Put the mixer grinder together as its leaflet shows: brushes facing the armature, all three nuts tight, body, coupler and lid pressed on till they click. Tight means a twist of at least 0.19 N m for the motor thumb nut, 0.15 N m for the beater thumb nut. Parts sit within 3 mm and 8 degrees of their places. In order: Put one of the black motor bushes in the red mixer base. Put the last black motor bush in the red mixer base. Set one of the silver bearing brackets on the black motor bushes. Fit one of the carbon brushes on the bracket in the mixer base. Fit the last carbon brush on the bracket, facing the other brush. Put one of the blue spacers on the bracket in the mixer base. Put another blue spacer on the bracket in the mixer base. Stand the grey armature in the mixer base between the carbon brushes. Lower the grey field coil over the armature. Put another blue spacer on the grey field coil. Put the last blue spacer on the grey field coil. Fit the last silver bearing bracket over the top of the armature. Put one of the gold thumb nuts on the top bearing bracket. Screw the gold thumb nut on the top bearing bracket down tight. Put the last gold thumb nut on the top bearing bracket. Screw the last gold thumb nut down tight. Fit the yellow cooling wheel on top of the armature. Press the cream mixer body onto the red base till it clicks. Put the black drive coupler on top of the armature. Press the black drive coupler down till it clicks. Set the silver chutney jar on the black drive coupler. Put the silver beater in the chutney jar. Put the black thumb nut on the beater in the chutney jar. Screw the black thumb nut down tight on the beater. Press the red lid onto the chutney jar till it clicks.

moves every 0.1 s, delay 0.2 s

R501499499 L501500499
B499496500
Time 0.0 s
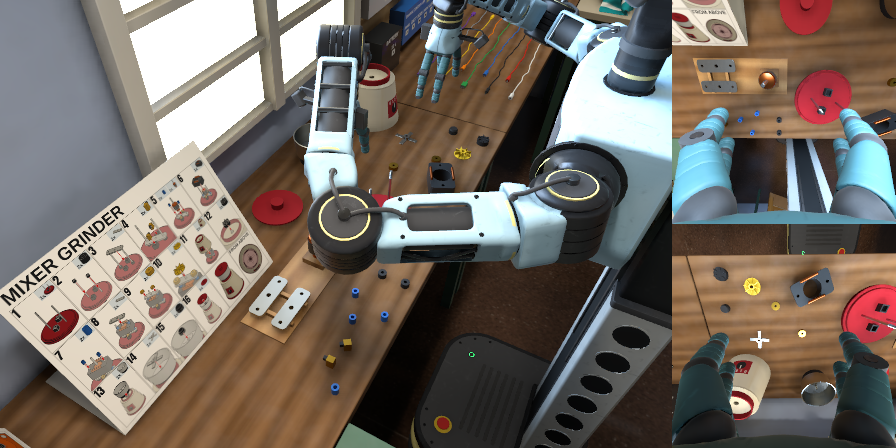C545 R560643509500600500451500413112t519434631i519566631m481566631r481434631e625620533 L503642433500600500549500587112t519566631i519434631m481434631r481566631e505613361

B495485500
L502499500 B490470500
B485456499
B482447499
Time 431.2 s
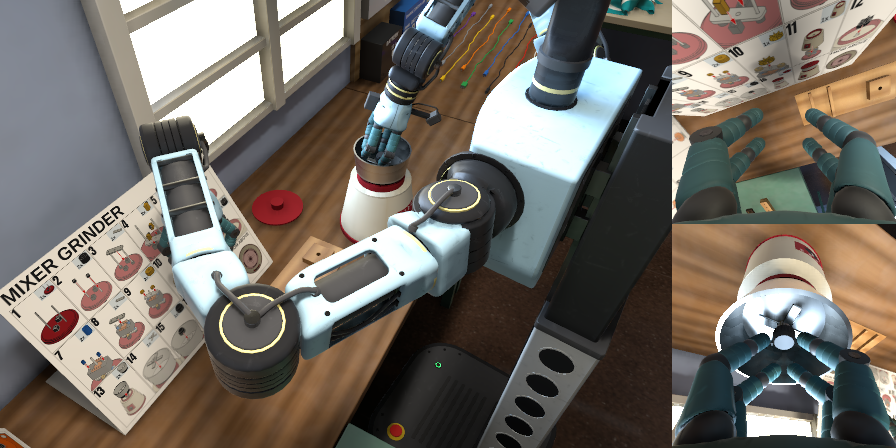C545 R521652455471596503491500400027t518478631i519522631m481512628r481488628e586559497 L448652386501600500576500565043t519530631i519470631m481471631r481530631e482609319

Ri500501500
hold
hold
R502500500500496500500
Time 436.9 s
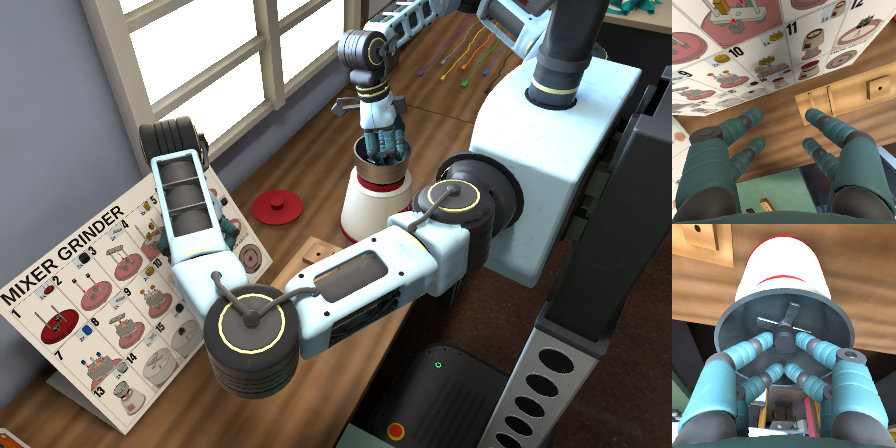C545 R529653453527596489538500593019t519483631i519519631m481508627r481492627e571589509 L448652386501600500576500565043t519530631i519470631m481471631r481530631e482609319

R495499496499566500500i501488495e524491509
R495499497499566500500t500508497i501488496m500499500r500501500
R494499498500566499500i501489496
R494499500500566499500i501488496
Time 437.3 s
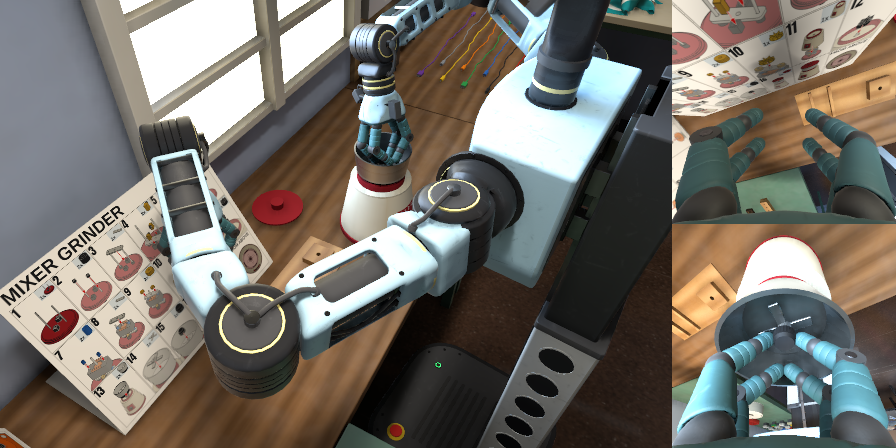C545 R527653451513596474590500545019t519483631i519518631m481507627r481493627e578587512 L448652386501600500576499565043t519530631i519470631m481471631r481530631e482609319

R494499501500566500500i501488496
R494499502500566500500i501488496e517475494
R495499503500566500500t499507498i501488496e513471490
R496499504499566500500i502489496m500500499r500500499e508467484
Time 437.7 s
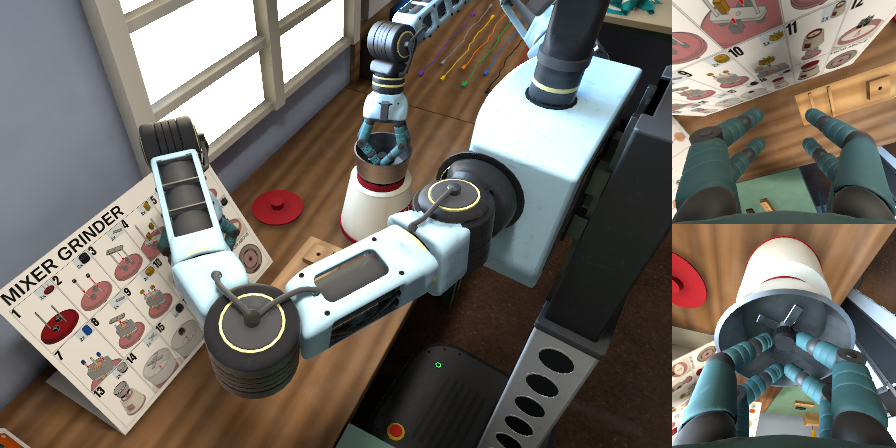C545 R524653451493596472597500474019t519483631i519519631m481507628r481493628e585582514 L448652386501600500576499565043t519530631i519470631m481471631r481530631e482609319

R497498505499566500500i502489496
R497499506500566500500t500507498i502489496
R498499507500566500500i502488496r500501500
R499499507500563500500t500508497i502487495m500499500
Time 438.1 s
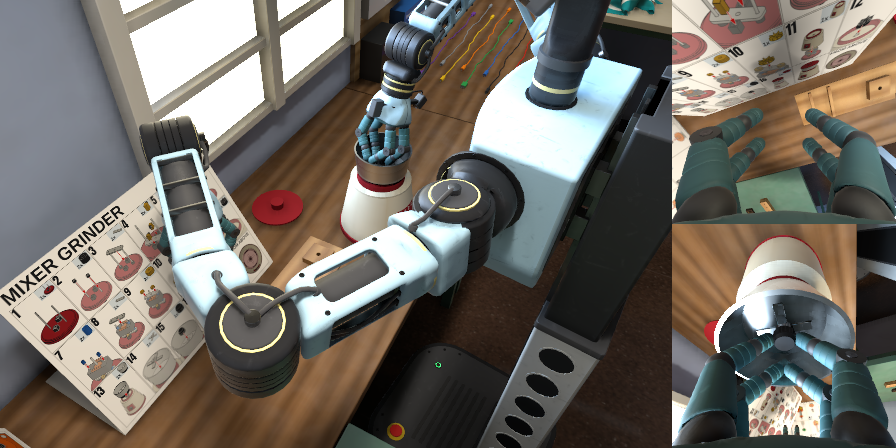C545 R522653453476596484555500417019t518483631i519519631m481508627r481492627e588573510 L448652386501600500576500565043t519530631i519470631m481471631r481530631e482609319

R500499506500546500500i502487495m500498500r500502500
Ri502487495
R501499502500511500500i502487495
R502499501i502487495
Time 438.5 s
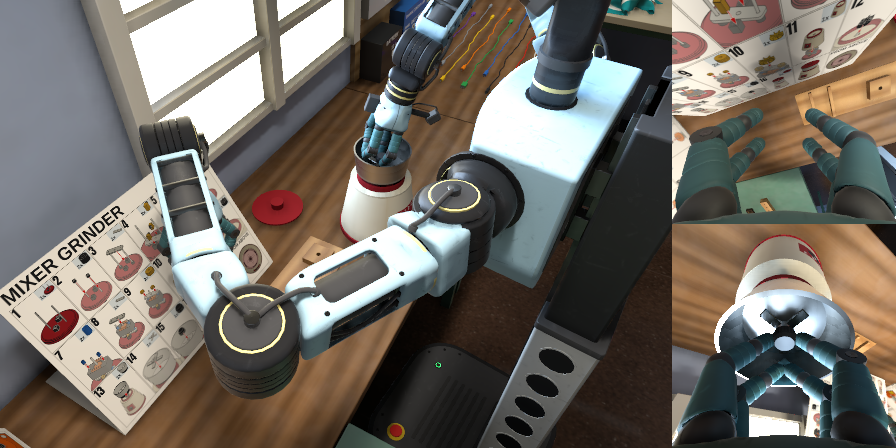C545 R521653455471596501497500400019t518483631i519519631m481507627r481493627e586562500 L448652386501600500576500565043t519530631i519470631m481471631r481530631e482609319

Ri502487495
Ri502488496m500499500r500501500
Ri502488496
Rt500507498i502488496m500500499r500500499
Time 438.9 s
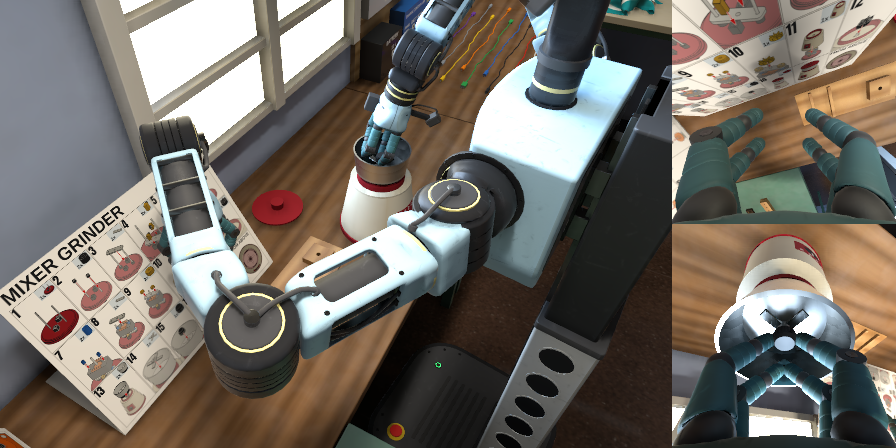C545 R521653455471596502491500400019t518483631i519519631m481507628r481493628e585561499 L448652386501600500576500565043t519530631i519470631m481471631r481530631e481609319

Ri501489496
R502498500t500506498i501489496m500501500r500499500
Rt500507498i501488496m500499500r500501500
Ri501487496
Rt500508497i501487495r500502499
Rt500509497i501486495m500497499r500503499
Ri501487495m500498499r500502499
Ri501487496m500499500r500501500
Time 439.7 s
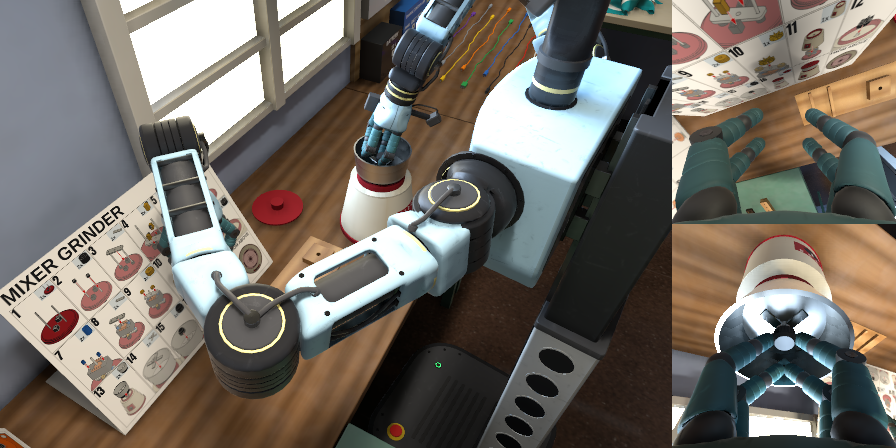C545 R521652455471596502491500400019t518483631i519518631m481507627r481493627e585561499 L448652386501600500576500565043t519530631i519470631m481471631r481530631e482609319

Rt500504499i501493498
Rt500499500i500499500m500501500r500499500
Rt500498500i500502500m500502500r500498500
Rt500496500i500504500m500504500r500496500
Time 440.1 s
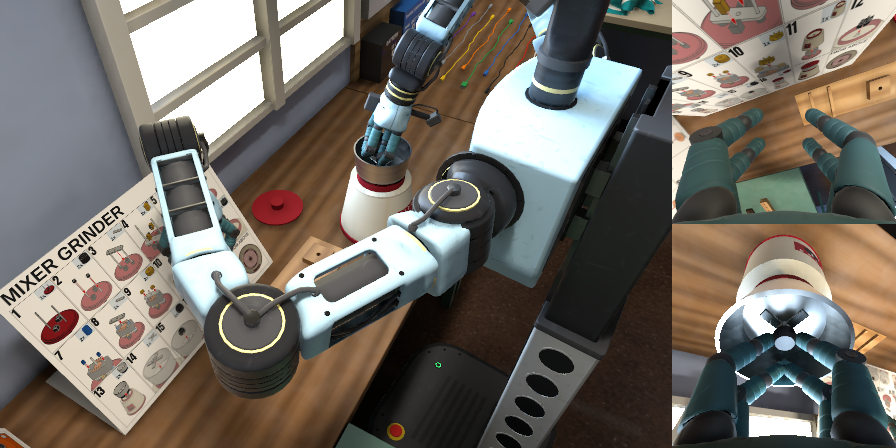C545 R521652455471596502491500400019t518483631i519519631m481507628r481493628e585561499 L448652386501600500576500565043t519530631i519470631m481471631r481530631e482609319

Rt500496499m500504500r500496500
Rt500497500
Ri500500499m500508502r500492502
Ri500499500m500509503r500491503
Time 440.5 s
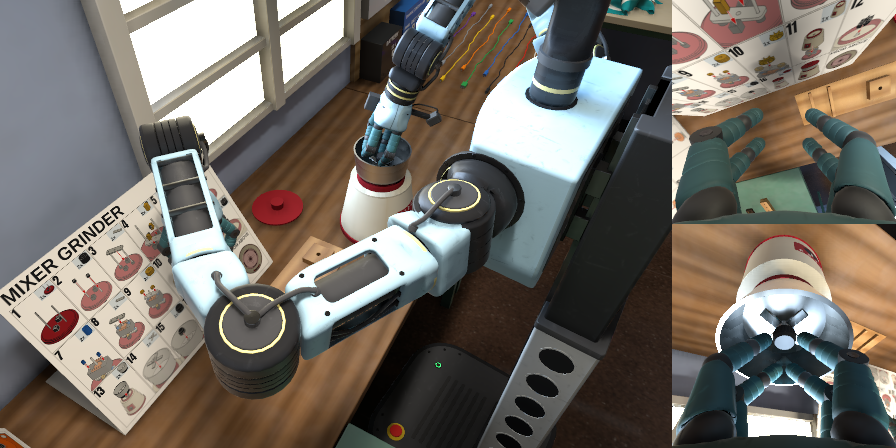C545 R521652455471596502491500400027t518479631i519522631m481510628r481490628e586561499 L448652386501600500576500565043t519530631i519470631m481471631r481530631e482609319

R501500500500498500500m500509503r500491503
R501500499500494501500
R502500497500480501500m500504501r500496501
R503500495500460500500
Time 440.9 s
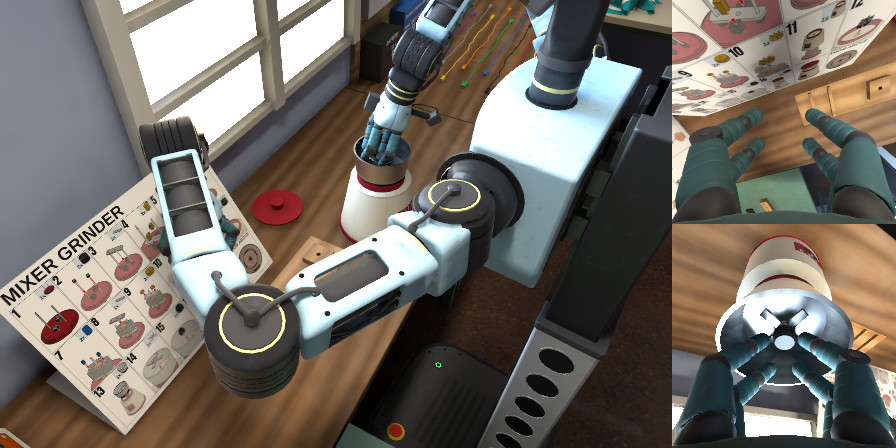C545 R521652455471596502491500400028t518478631i519522631m481518630r481482630e586561499 L448652386501600500576500565043t519530631i519470631m481471631r481530631e482609319

R503499494500441500500
R504499494500430500500e507538532
R506500494500426501500e503539528
R507500494499424501500e497537522
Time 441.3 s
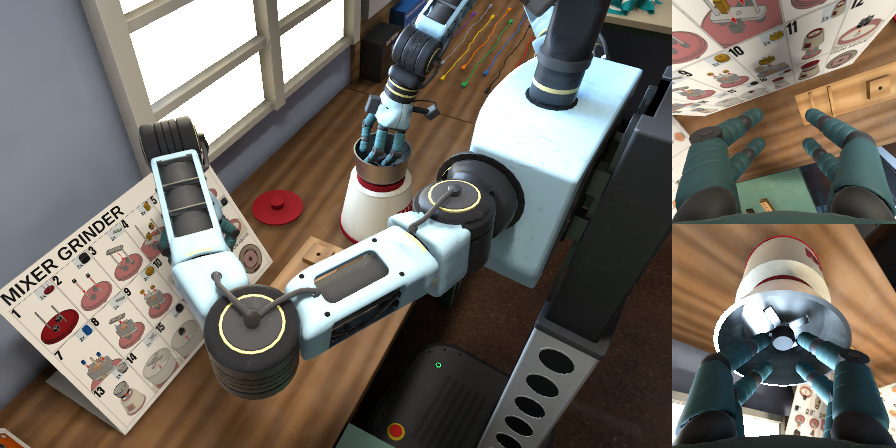C545 R521652453472596493525500403028t518478631i519522631m481522631r481478631e587566505 L448652386501600500576499565043t519530631i519470631m481471631r481530631e482609319

R509500495499424501500
R509500496499423500500
R510500498499424500500
R510500500499423500500
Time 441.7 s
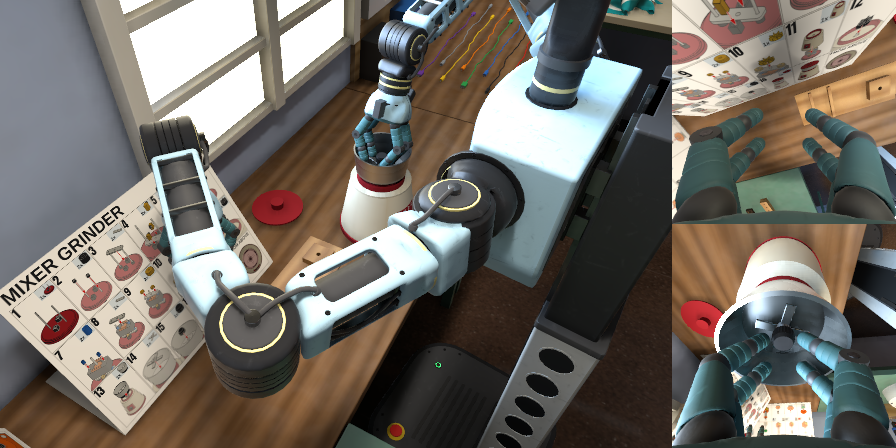C545 R523652451486596475588500452028t518478631i519522631m481522631r481478631e587578512 L448652386501600500576500565043t519530631i519470631m481471631r481530631e482609319

R510500502499424501500e473517494
R509500504499424501500e472513491
R508500505499424501500e472508488
R507499506500424500500
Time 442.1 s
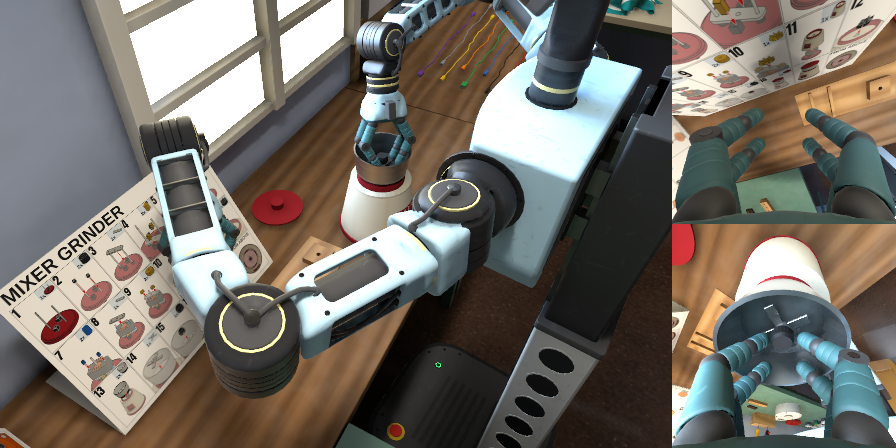C545 R526652451510596473594499533028t518478631i519522631m481522631r481478631e580586513 L448652386501600500576500565043t519530631i519470631m481471631r481530631e482609319

R506499507500423500500
R504499508500424500500
R502500509500424500500
R500500509500424500500e484500488
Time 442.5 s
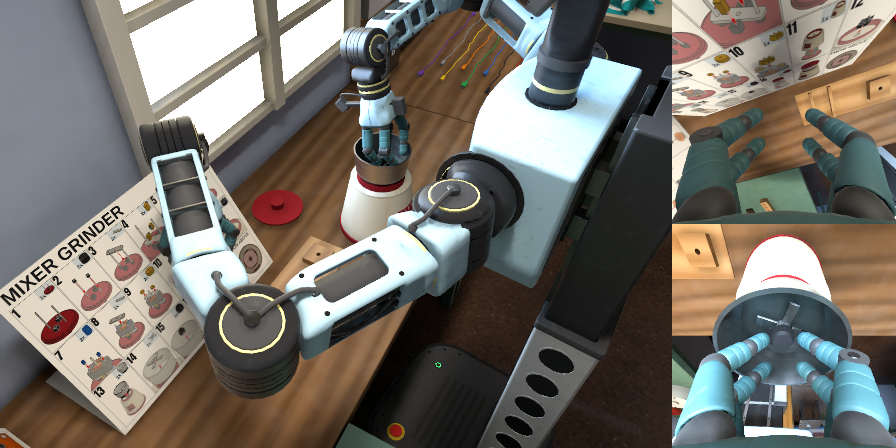C545 R529652453527596489539500592028t518478631i519522631m481522631r481478631e571588509 L448652386501600500576500565043t519530631i519470631m481471631r481530631e482609319

R498500508500424500500
R497499507500424500500
R496500506500424500500
R495500505500424500500e501499501
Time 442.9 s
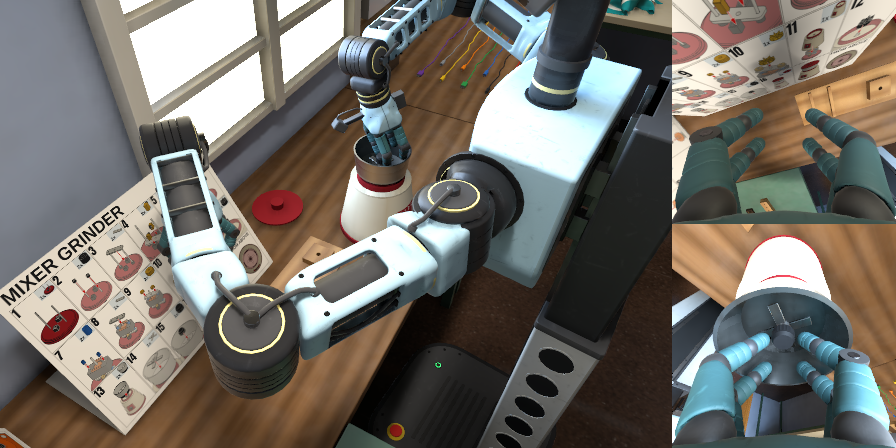C545 R529652457526596512457501590028t518478631i519522631m481522631r481478631e566589506 L448652386501600500576500565043t519530631i519470631m481471631r481530631e482609319

R493500504500424501500e506498504
R493499502500424501500
R493499500500424501500
R493499498501424500500
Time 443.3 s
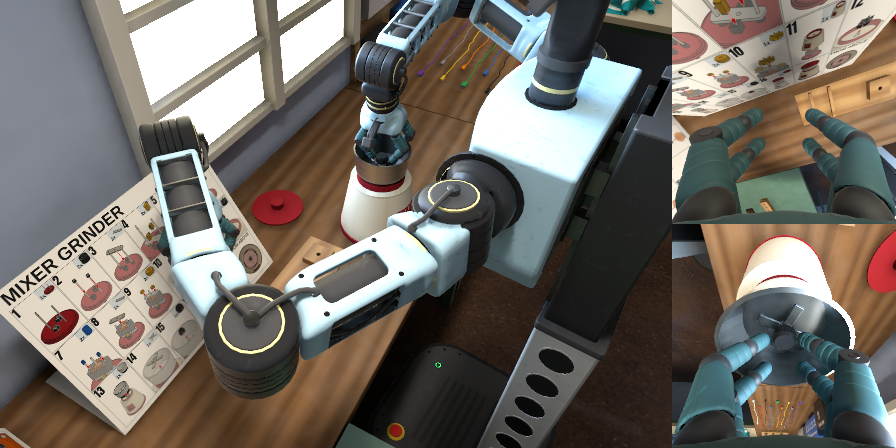C545 R526652459509596527404500529028t518478631i519522631m481522631r481478631e566589505 L448652386501600500576500565043t519530631i519470631m481471631r481530631e482609319

R494499498501437500500
R497499498501459500500
hold
R501500499500493500500
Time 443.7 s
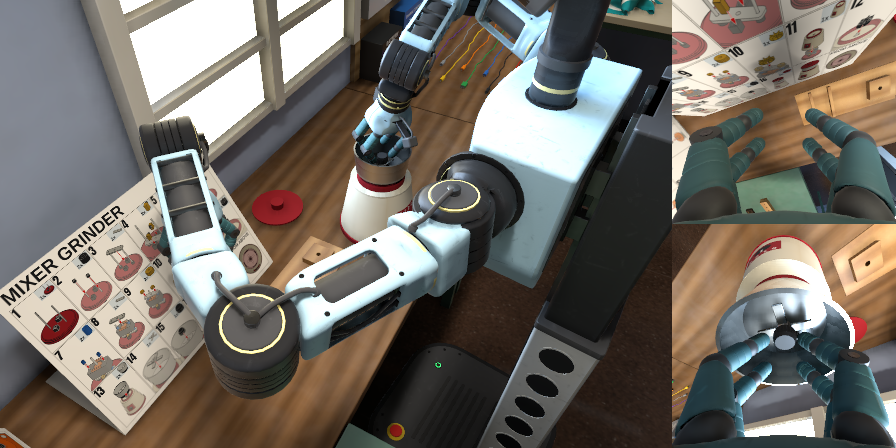C545 R523652458486596525413500450028t518478631i519522631m481522631r481478631e571590509 L448652386501600500576499565043t519530631i519470631m481471631r481530631e482609319

hold
hold
hold
hold
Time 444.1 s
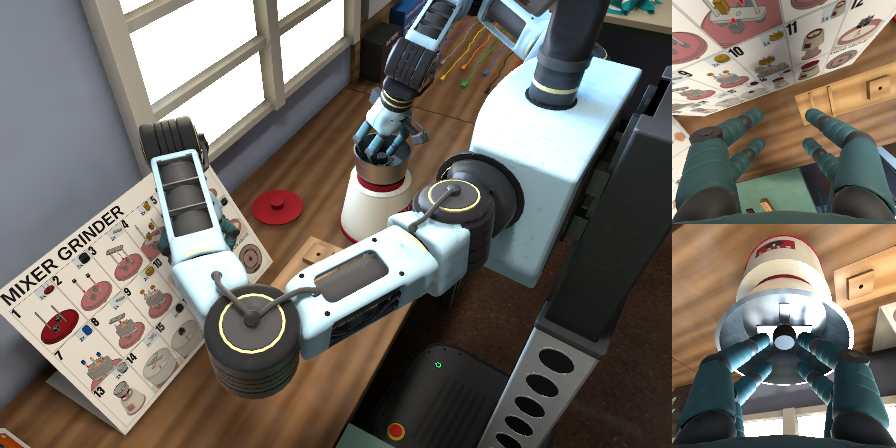C545 R523652458482596522423500436028t518478631i519522631m481522631r481478631e572591510 L448652386501600500576500565043t519530631i519470631m481471631r481530631e482609319

hold
R501500501
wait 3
R502500501500504500500t501505500i500495500m500495500r500505500
R502500501500510500500
R504500502500527500500t500505500i500495500m500495500
R506500502500544500500t500501500i500497499m500498500r500501500e487495490
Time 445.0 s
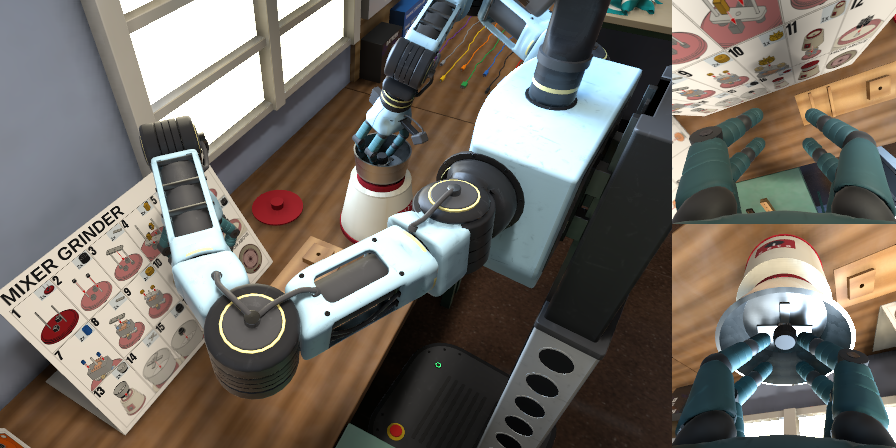C545 R522652458482596523422500437025t518480631i519521631m481520631r481480631e572591511 L448652386501600500576500565043t519530631i519470631m481471631r481530631e482609319

R508500502500557500500t500504498i500492497m500495498r500505498e484495487
R509499502500563500500t500507497i500487495m500490496r500510496e485496487
R509499501501565500500t500508497i500487495m500490496r500511496e488498491
R509499499501566500500t500508498i500486496m500491497r500509497e490499492
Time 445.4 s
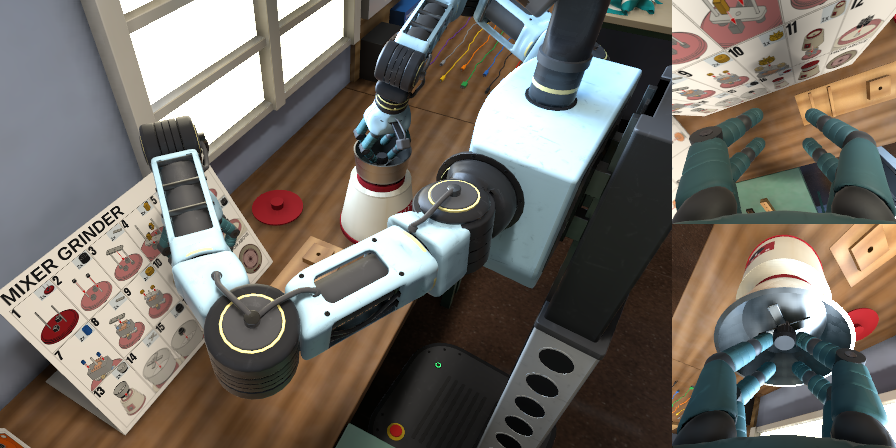C545 R524653459494596528402501479020t519482631i519518631m481516630r481484630e569590508 L448652386501600500576500565043t519530631i519470631m481471631r481530631e482609319

R509499497501566500500t500509497
R508499496500566500500
R507499495500566501500
R506499495500566501500
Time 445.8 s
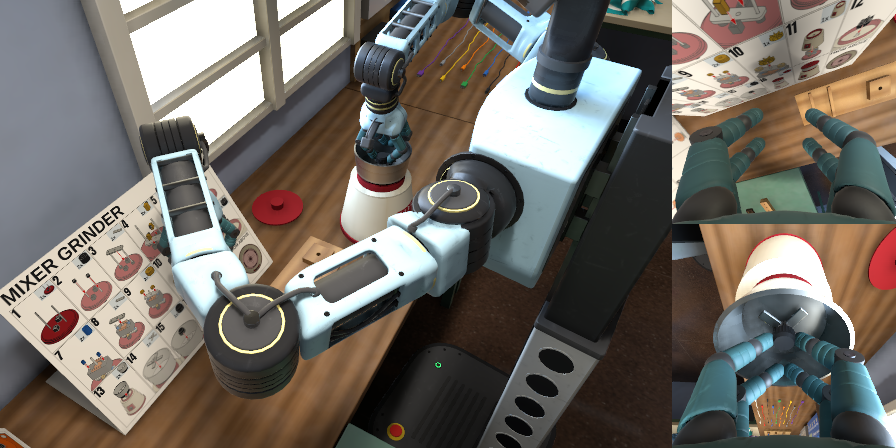C545 R527653458515596525413501549018t518483631i519517631m481507627r481493627e565589505 L448652386501600500576500565043t519530631i519470631m481471631r481530631e482609319

R505499494500566500500t500507498i500488496m500499500r500501500e507499505
R504499493500566500500m500500501r500500501
R503499493500566500500i500489496
R501499492500566500500t500506498i500490496m500501500r500499500
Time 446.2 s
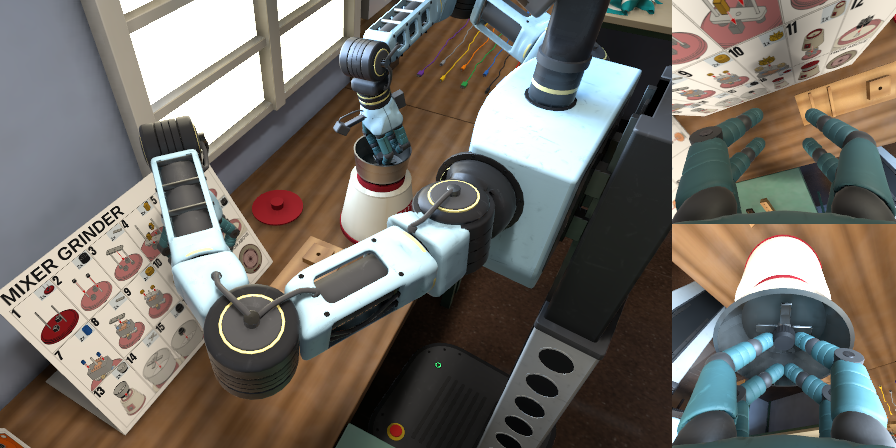C545 R529653456528596509467500594018t518483631i519517631m481507628r481493627e566590506 L448652386501600500576500565043t519530631i519470631m481471631r481530631e482609319

R500499493500566500500i500491497m500502500r500498500
R499499493500566500500t500505498i500493497m500503500r500497500e521495512
R498499494500565500500m500503501r500497501e522493511
R496499495500565500500t500506498i499491497m500500499r500501500e524492511
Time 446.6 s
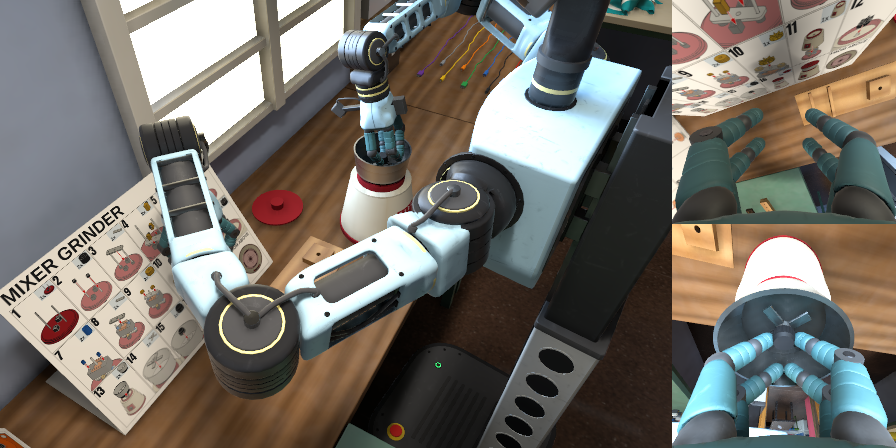C545 R529653453527596489538500593018t518483631i519517631m481508628r481491628e570590509 L448652386501600500576500565043t519530631i519470631m481471631r481530631e482609319

R495499496499566500500t500508498i499487496m500496499r500504499e525492510
R494498497499566500500t500508497m500495498r500505498e525490508
R494498498499566500500t500509497i499486495r500504498e524486505
R494498499500566500500i499487495r500502499
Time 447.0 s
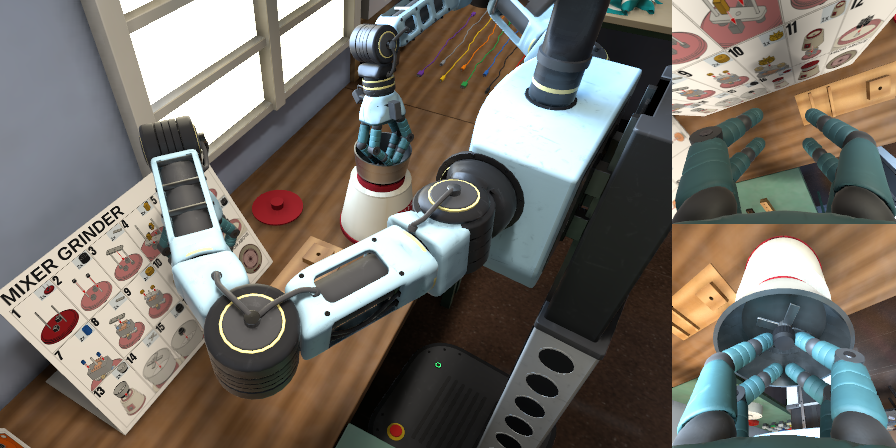C545 R527653451513596474589500545018t518483631i519517631m481508628r481492628e578588513 L448652386501600500576499565043t519530631i519470631m481471631r481530631e482609319

R494498501500566500500t501508498i499488496m500499500r500501500
R494499502500566500500t501507498i499489496m500500501
R495499504499566500500i499489496r500499500
R495499504499566500500t500506498i499490497m500501501r500499501e508470487
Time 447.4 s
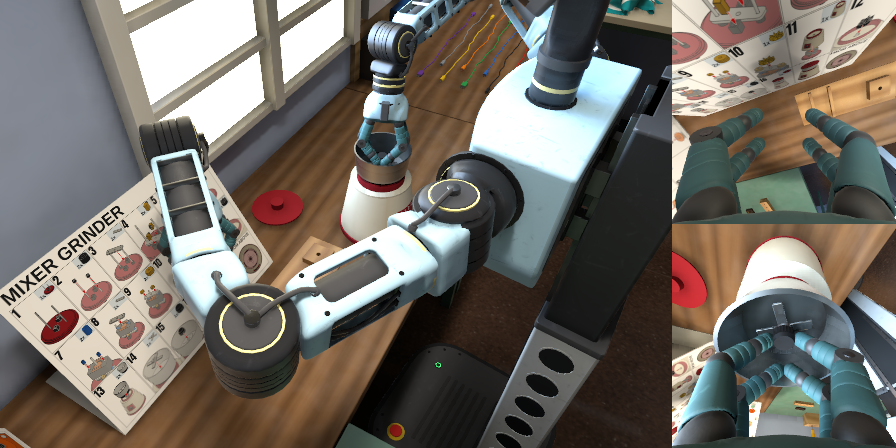C545 R524653451492596472597500474018t519483631i519517631m481507627r481493628e585583514 L448652386501600500576499565043t519530631i519470631m481471631r481530631e482609319

R496499505499566500500t500505498i499492497m500503500r500497501
R497498506500566500500t500504499i499493498m500504501r500497501
R499499507500566500500i499494498m500504501r500496501
R500499507500563500500t500505499i499493498m500501501r500499501
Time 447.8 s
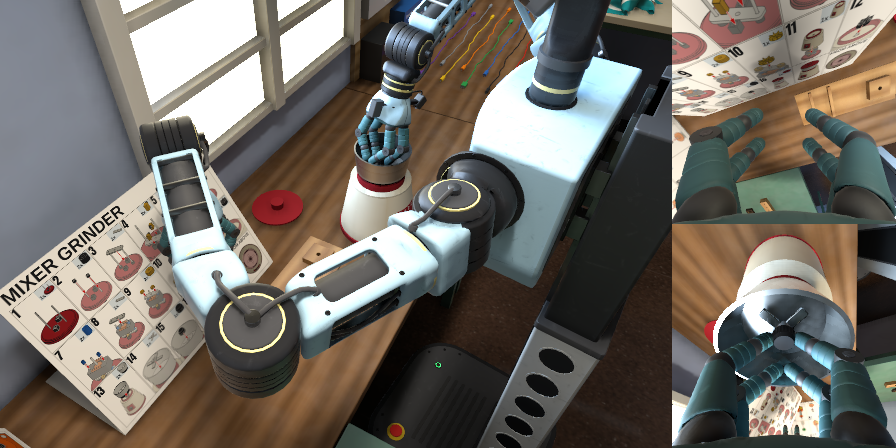C545 R522653453476596484556500417019t519483631i519518631m481509628r481491628e588574510 L448652386501600500576500565043t519530631i519470631m481471631r481530631e482609319

R501499506500546500500t500507498i499490497m500498500r500502500
R501499503500527500500i499490497m500497499r500503499e494485484
R501499502t500506498i499491497m500498499r500502499
Rt500504499i499494498m500502501r500497501
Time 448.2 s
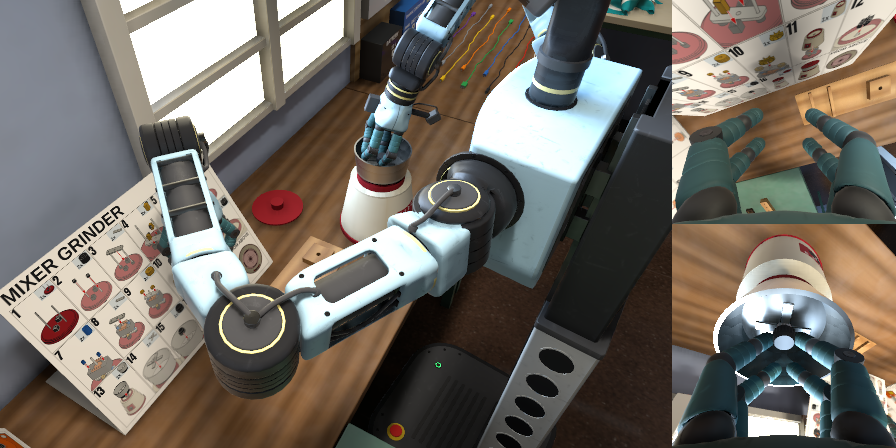C545 R521653455471596501497500400019t519483631i519518631m481510629r481490629e586564502 L448652386501600500576500565043t519530631i519470631m481471631r481530631e482609319

Rt500503499i499494498m500504501
Ri499495498m500505501r500495501
Rt500501499i500497499m500501500r500499500
Rt500501500i500499500m500497499r500503499
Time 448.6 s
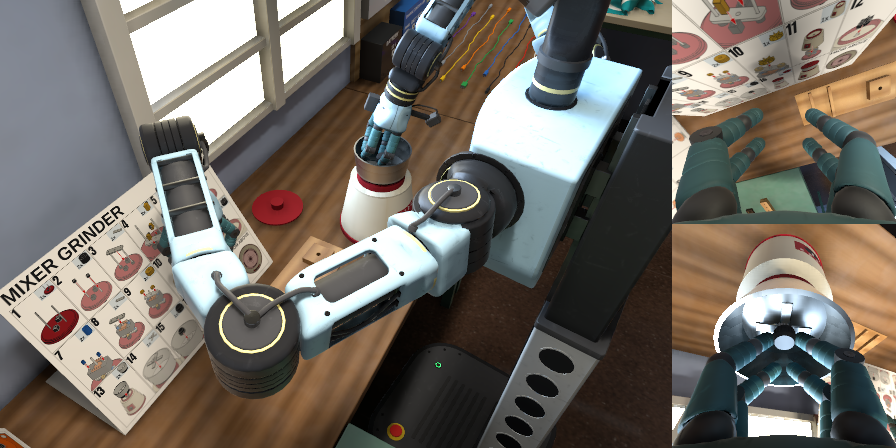C545 R521653455471596503491500400019t519483631i519518631m481511629r481489629e585562500 L448652386501600500576500565043t519530631i519470631m481471631r481530631e481609319

Rt500498500i500502500m500499499r500501499
Rt500496500i500504500m500502500r500498500
Rt500494500i500505500m500508501r500493501
Rt500497500i500503500m500509502r500491502
Rm500508502
Ri500500499r500494501
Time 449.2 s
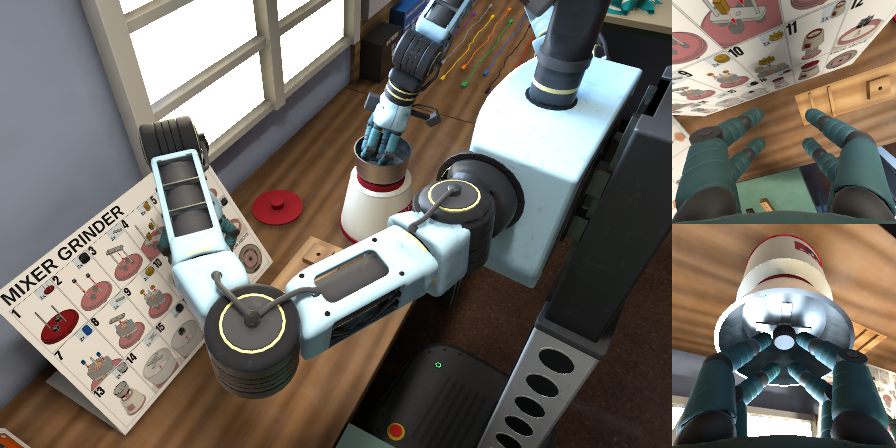C545 R521652455471596503491500400027t519479631i519522632m481513629r481487629e585562500 L448652386501600500576500565043t519530631i519470631m481471631r481530631e482609319

R502499500500498500500m500503501
R502499499500494500500m500502500
R502500498500480500500
R502500495500460500500
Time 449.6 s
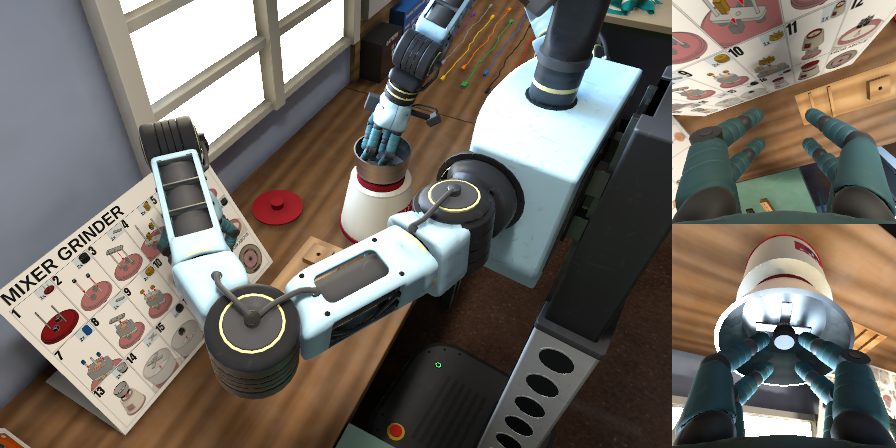C545 R521652455471596503491500400029t519477631i519523631m481521631r481479631e585562500 L448652386501600500576500565043t519530631i519470631m481471631r481530631e482609319

R503500494500441500500
R504501494499430501500
R506501494499426501500
R507501494499424501500
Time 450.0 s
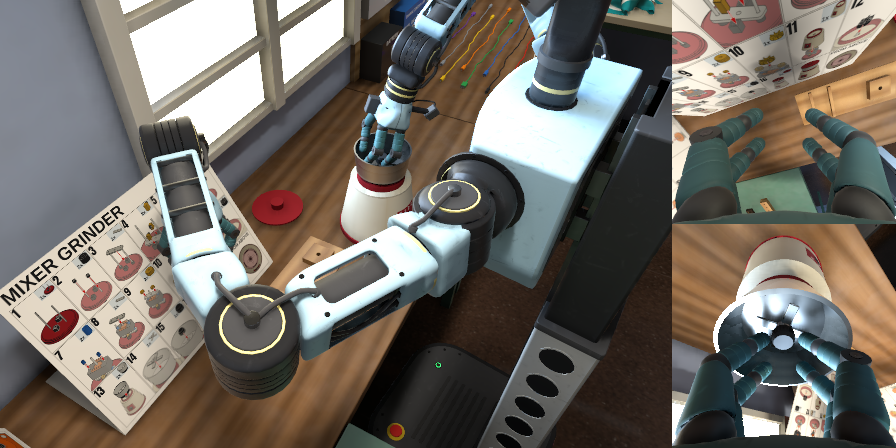C545 R521652454473596493525500403029t519477631i519523631m481522631r481478631e587567505 L448652386501600500576499565043t519530631i519470631m481471631r481530631e482609319

R508500495500424501500e490532513
R509500496499423501500e484527507
R510500498499424500500
R510500500499423500500
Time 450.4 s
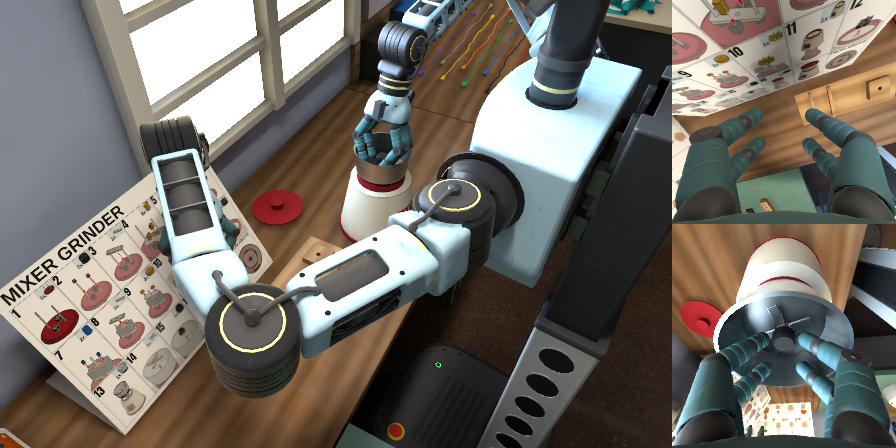C545 R523653451487596475588500452029t519477631i519523631m481522631r481478631e587580513 L448652386501600500576500565043t519530631i519470631m481471631r481530631e482609319

R510500502499424500500
R509500503499424501500
R508500505499424501500e472509488
R507499506500424501500
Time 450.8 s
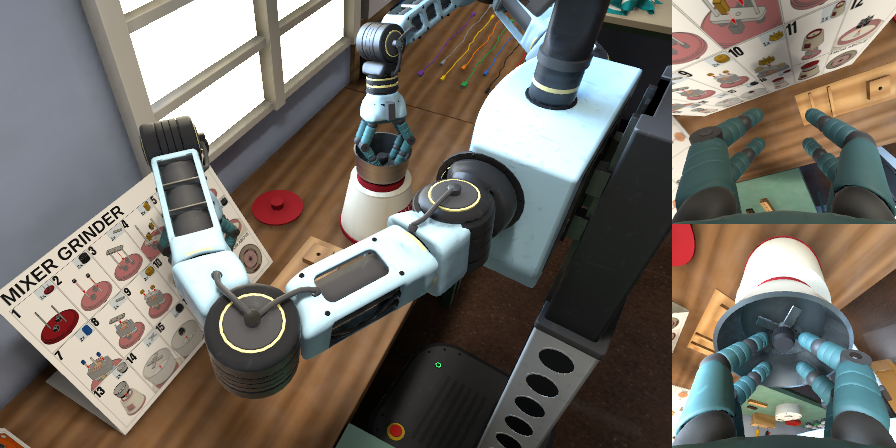C545 R526653451510596473594499533029t519478631i519523631m481522631r481478631e580587513 L448652386501600500576500565043t519530631i519470631m481471631r481530631e482609319

R506499508500424500500
R504499508500424500500
R502500509500424500500e480502487
R501500509500424500500e484499488
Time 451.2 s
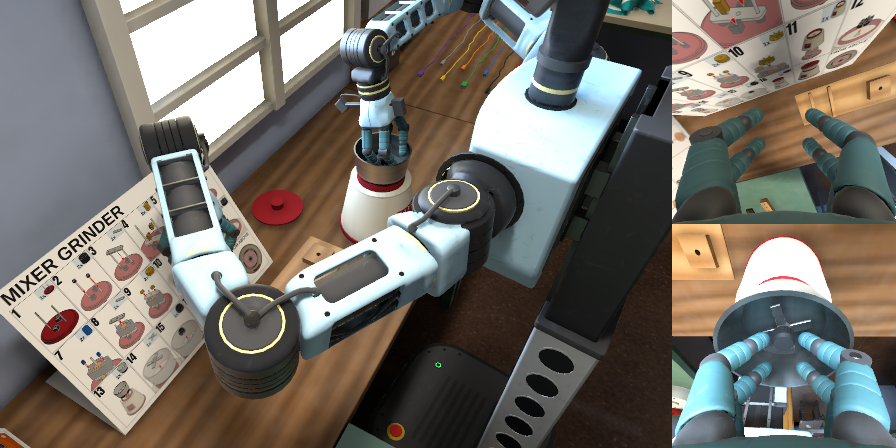C545 R529653453527596488539500592029t519478631i519523631m481522631r481478631e571589509 L448652386501600500576500565043t519530631i519470631m481471631r481530631e482609319

R499500508500424500500
R497499507500424500500
R495500506500424500500
R494500505500424500500
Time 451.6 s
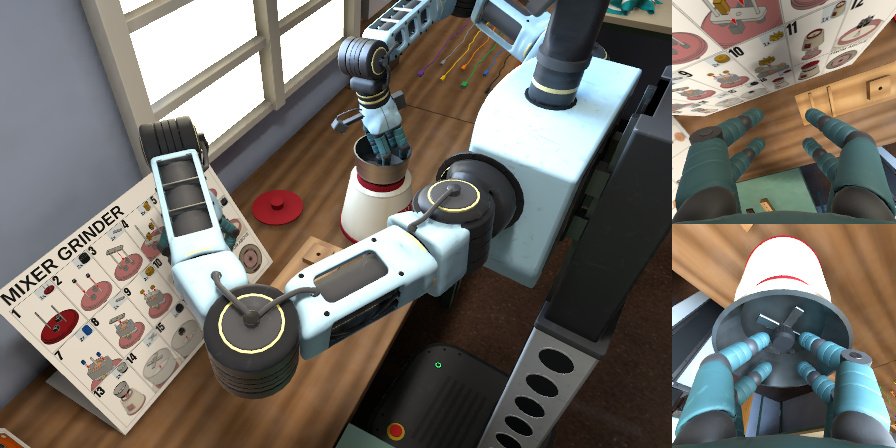C545 R529653457526596512458501591029t519478631i519523631m481522631r481478631e566590506 L448652386501600500576500565043t519530631i519470631m481471631r481530631e482609319

R493500503500424501500e505499503
R493500502500424501500e510499507
R493499500500424501500e515499511
R494499498501424500500
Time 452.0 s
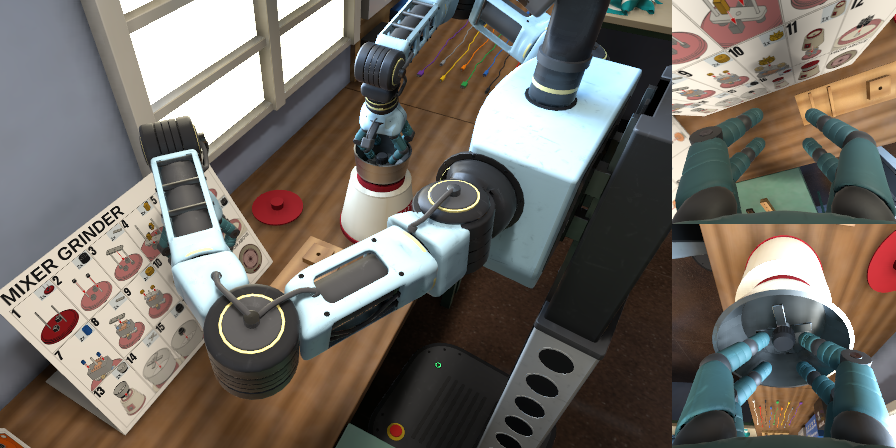C545 R526653459509596527404501529029t519478631i519523631m481522631r481478631e565590506 L448652386501600500576500565043t519530631i519470631m481471631r481530631e482609319

R495499498501436500500
R497499498501458500500
hold
hold
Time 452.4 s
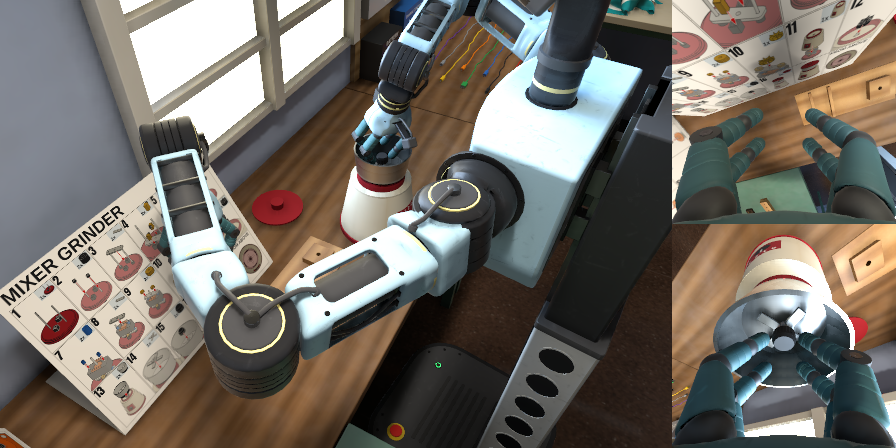C545 R523653458486596525413500451029t519478631i519523631m481522631r481478631e570590509 L448652386501600500576499565043t519530631i519470631m481471631r481530631e482609319

R501500500
hold
R502500501500501500500t500505500i500496500m500495500r500504500
R502500501500504500500
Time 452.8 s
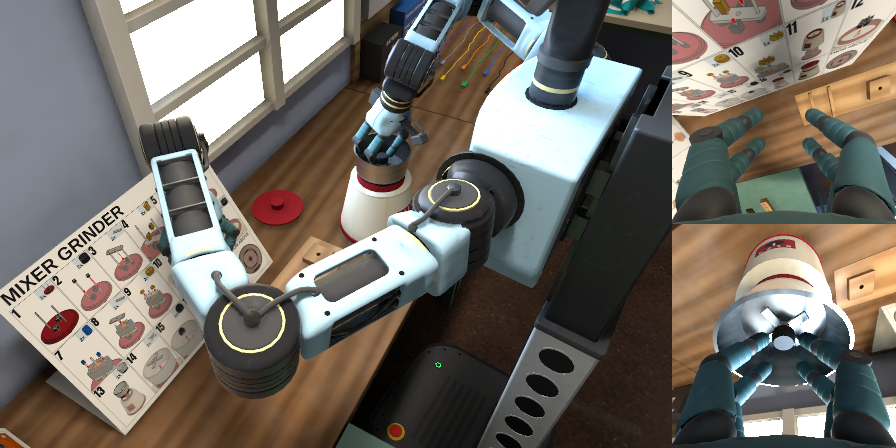C545 R522653458482596522423500436029t519478631i519523631m481522631r481478631e572591510 L448652386501600500576500565043t519530631i519470631m481471631r481530631e482609319

R503499501500511500500t500505500i500496500r500504500
R504499502500527500500t500503500i500496500m500497500r500504500
R506499502500544500500t500502499i500498499m500497499r500502499
R508500502500557500500t500505498i500493498m500493498r500506498
